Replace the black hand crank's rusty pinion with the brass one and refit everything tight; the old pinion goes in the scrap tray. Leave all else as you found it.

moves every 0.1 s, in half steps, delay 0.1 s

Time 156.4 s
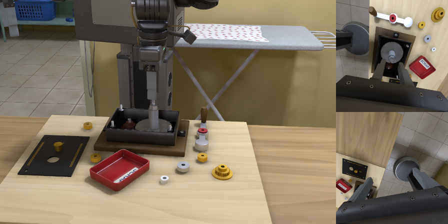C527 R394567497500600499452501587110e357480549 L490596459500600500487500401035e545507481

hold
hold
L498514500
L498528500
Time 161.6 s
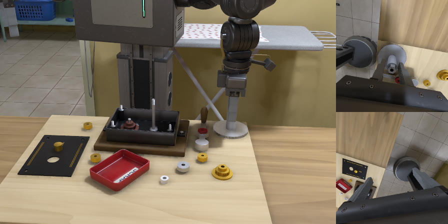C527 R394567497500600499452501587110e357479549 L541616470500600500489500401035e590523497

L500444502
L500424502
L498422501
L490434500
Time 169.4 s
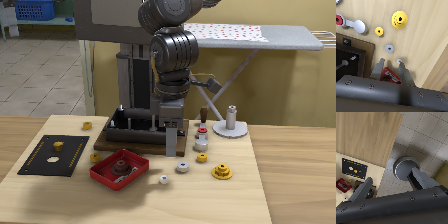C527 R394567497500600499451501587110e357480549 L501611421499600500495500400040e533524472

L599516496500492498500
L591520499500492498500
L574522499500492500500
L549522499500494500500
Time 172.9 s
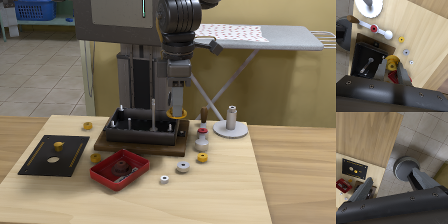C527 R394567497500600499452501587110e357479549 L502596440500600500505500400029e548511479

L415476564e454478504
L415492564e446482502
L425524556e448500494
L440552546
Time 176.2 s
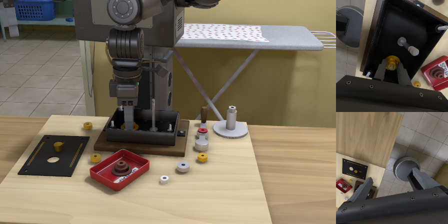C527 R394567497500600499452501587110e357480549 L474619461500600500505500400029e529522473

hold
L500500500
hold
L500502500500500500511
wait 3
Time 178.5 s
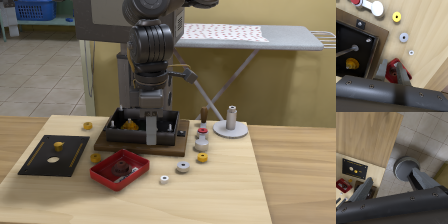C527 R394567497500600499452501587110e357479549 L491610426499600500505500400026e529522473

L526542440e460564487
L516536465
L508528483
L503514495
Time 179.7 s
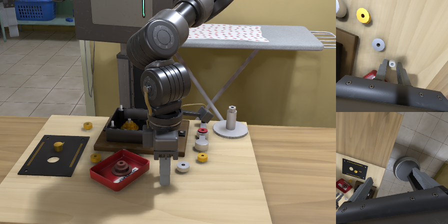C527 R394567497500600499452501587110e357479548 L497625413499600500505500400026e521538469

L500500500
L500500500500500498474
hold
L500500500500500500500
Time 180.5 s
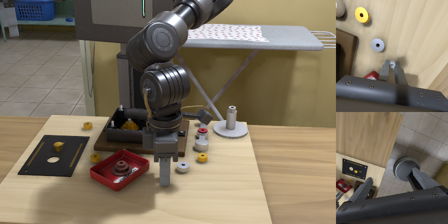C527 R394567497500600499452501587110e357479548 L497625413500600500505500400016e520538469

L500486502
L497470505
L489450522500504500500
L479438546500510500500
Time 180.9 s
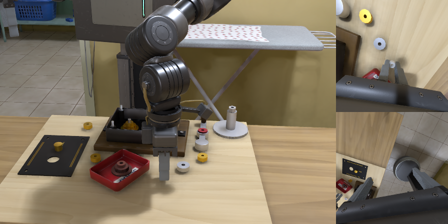C527 R394567497500600499452501587110e357479548 L497621413500600500504500400016e521536470

L469440571500522500500
L461452587502534500500
L455464596502544500500
L452474602502550500500
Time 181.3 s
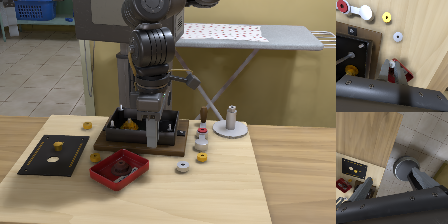C527 R394567497500600499452501587110e357479548 L490610429500600499485499401016e530524472

L452484602502552500500
L452492602502550500500
L455504596502550500500
L462516584502546499500
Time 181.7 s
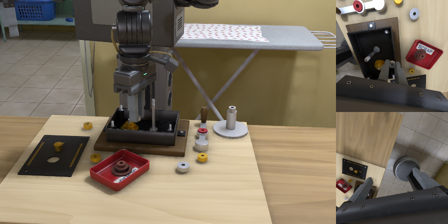C527 R394567497500600499452501587110e357479548 L479607450500600499450499414016e533517475

L473524555502534499500
L485524529502522500500
L495516511
hold
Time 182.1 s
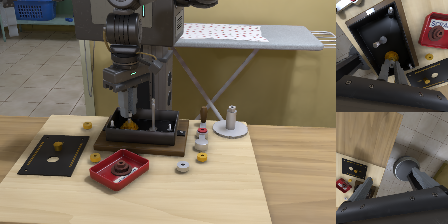C527 R394567497500600499452501587110e357479548 L474611461500600500431500427016e529517474

hold
hold
hold
hold
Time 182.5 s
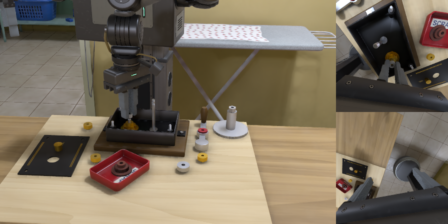C527 R394567497500600499451501587110e357479548 L474611461500600501431500427016e529518474

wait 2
L500502500
L500504500498492500500
L500506500498450500500
L500506500500406500500
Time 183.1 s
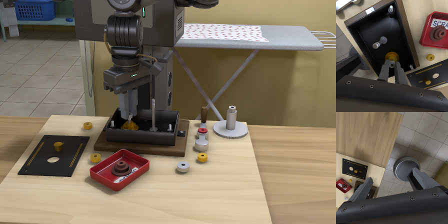C527 R394567497500600499452501587110e357479549 L474612461500600500433500426016e529518474

L500506500500386500500e505516495
L500504500500382500500
L500504500500378500500e500506498
L500504500500378500500e500500500
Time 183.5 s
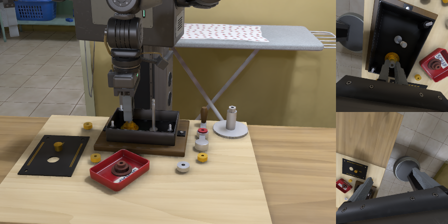C527 R394567497500600499452501587110e357480549 L474613461500600500504500400016e530522473

L498506500500380500500
L498506500500378500500e500508498
L500508500500378500500e498502500
L500508500500380500500e500508498
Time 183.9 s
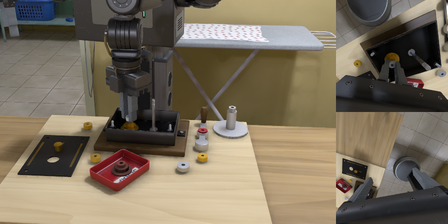C527 R394567497500600499452501587110e357480549 L474613461500600500581500442016e530523473

L498510500500380500500e500504498
L500510500500380500500e498502500
L500510500500380500500e501512496
L500510500500378500500e500506498
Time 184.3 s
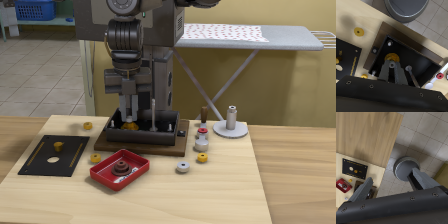C527 R394567497500600499452501587110e357479549 L474614461500600500596500527016e530523472

L500512500500378500500e496502499
L500512500500380500500e501514496
L500512500502380500500e499510498
L500512500502380500500e498504500
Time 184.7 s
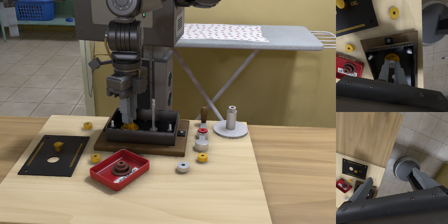C527 R394567497500600499452501587110e357479549 L474615461500600499539501592016e530524472

L500510500500378500500e503512497
L500510500500378500500e500506498
L500510500502378500500e498502500
L500510502502388500500e499510498
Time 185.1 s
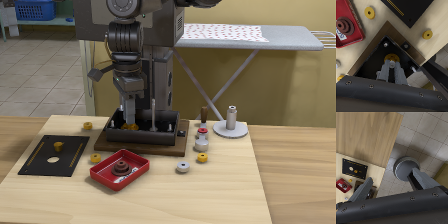C527 R394567497500600499452501587110e357479549 L474615461500600499462501593015e530524472

L500510500502428500500
L502510500502474500500
hold
hold
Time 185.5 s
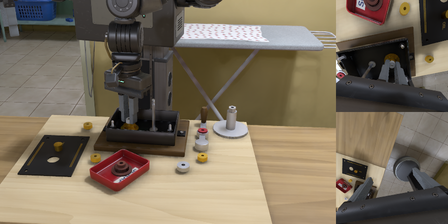C527 R394567497500600499452501587110e357480549 L474615461500600500414500551015e531525472

L501502502
L501498502
L501496502
L500496502500500500500
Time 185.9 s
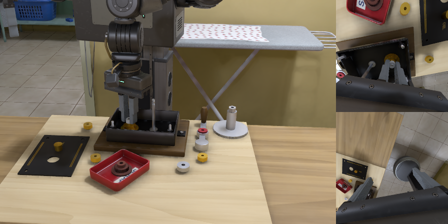C527 R394567497500600499452501587110e357480549 L474615461500600500414500551015e531525472

hold
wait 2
L501498502500500500512
hold
L501486502
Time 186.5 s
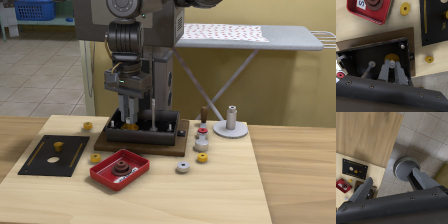C527 R394567497500600499452501587110e357479549 L474615461500600500414500550016e531525472

L500472500
L498446500e496444518
L500424500e498428524
L502420500e503440523
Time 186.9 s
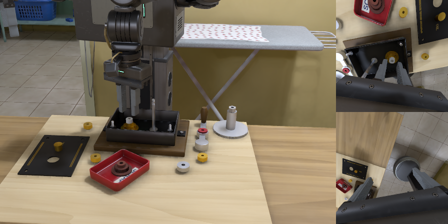C527 R394567497500600499452501587110e357479549 L474606461500600500414500550027e531519474

L510434502e510454521
L536452504500502498500e527452525
L564472507500506500507e556462525
L590490511502510500500e583484521
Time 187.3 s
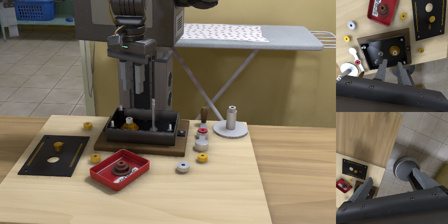C527 R394567497501600499452501587110e357479549 L479594462501600500414501552027e534507479

L606500514502514500500e598498521
L610508513500516500500e601506524
L608514513500518500500e600512528
L607518515500520498500
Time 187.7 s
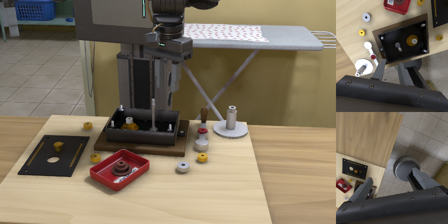C527 R394567497500600499452501587110e357480549 L502594464500600500420500560034e554505484

L607518515500520498500
L608522513500518500500
L606526512500518500500
L598530513500518498500e577530541
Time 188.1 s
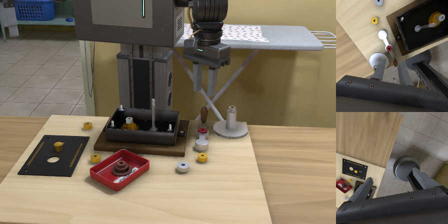C527 R394567497501600499452501587110e357480549 L522598467500600500429500570034e575511492

L584530511500516498500e563528537
L556528507500512498500e544526525
L530522505500506500500e524518514
L512512503e509506506
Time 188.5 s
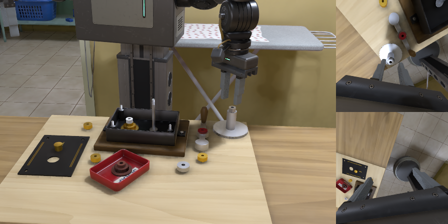C527 R394567497500600499452501587110e357480549 L540605469500600500438500578034e589518499

L504502501499502498500e502502500
Le499500498
L500500500500500500500
L500500500
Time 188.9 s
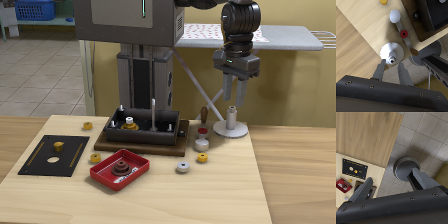C527 R394567497500600499452501587110e357479549 L541606470500600500439501579034e591519500

L500502500
L498510500
L498520500
L500532500
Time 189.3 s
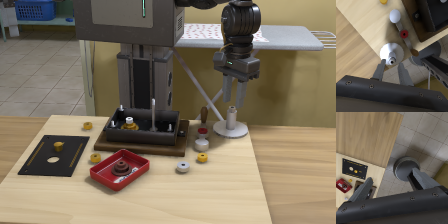C527 R394567497500600499452501587110e357479549 L541607470500600500439500579034e591519500

L500540500
L500538500
L500526500
L500514500
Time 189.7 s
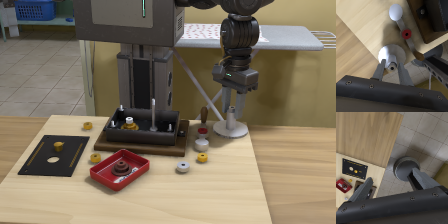C527 R394567497500600499452501587110e357479549 L541615469500600500439500579034e590523498

hold
hold
L500498500500500500466
hold
hold
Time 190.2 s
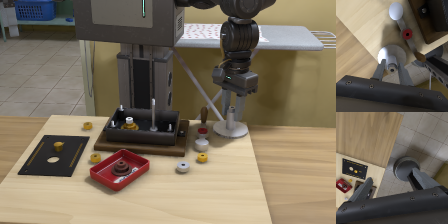C527 R394567497500600499452501587110e357479549 L541616469500600500439500579034e590524497

hold
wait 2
L500488500
L500474500
L498452500
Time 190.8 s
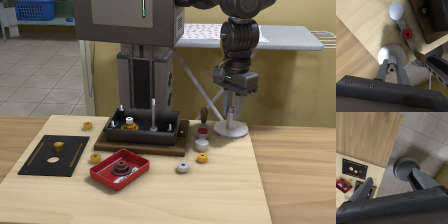C527 R394567497500600499452501587110e357479549 L541616469500600500439500579025e590524497

L496432501e498462516
L484426498e488454509
L468430495e474454498
L443438489e455454483
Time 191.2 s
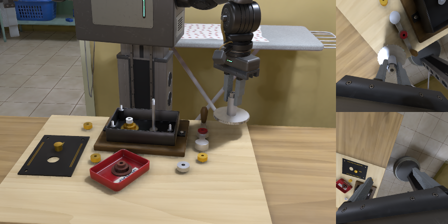C527 R394567497500600499452501587110e357479549 L540603469500600500438500579025e590517500

L424442484e438452475
L414446482e427452471
L409450483e422458472
L407456484e418462473
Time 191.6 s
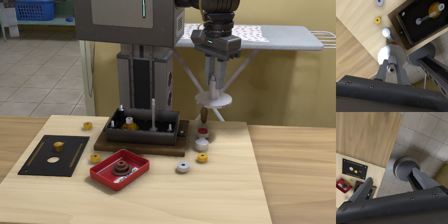C527 R394567497500600499452501587110e357479549 L526591466500600500439500579025e577507495

L407464484500498500500e418468475
L406470482e414474474
L406478480e413482476
L414496482e421494477
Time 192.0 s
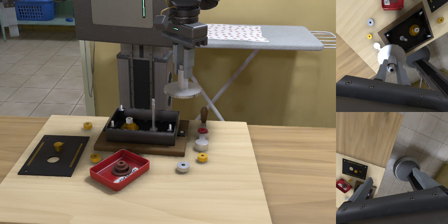C527 R394567497500600499452501587110e357479549 L505584462500600500438500578025e559500489

L429510488e435504479
L456518494e461510483
L484518498e486510491
L498512500e497506495
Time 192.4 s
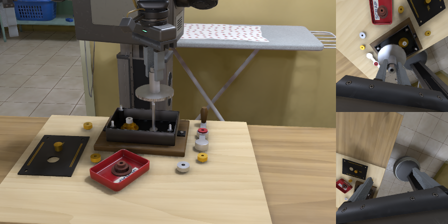C527 R394567497500600499452501587110e357479549 L490585459501600500438500578025e545501484

Le500500500
hold
L500496502
hold
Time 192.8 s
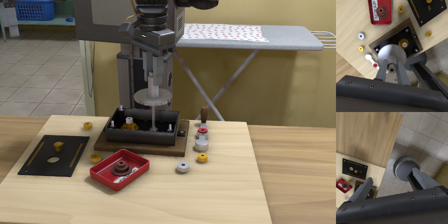C527 R394567497500600499451501587110e357480549 L490587459500600500438500578025e544502483

hold
hold
hold
hold
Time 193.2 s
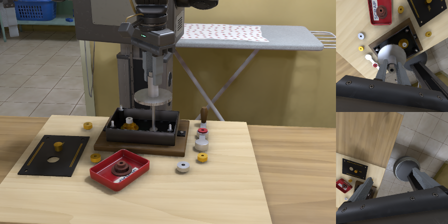C527 R394567497500600499452501587110e357480549 L490587459500600500438500578025e544502483

L500498502
L500500502
L500504502
L500508500
L502508500
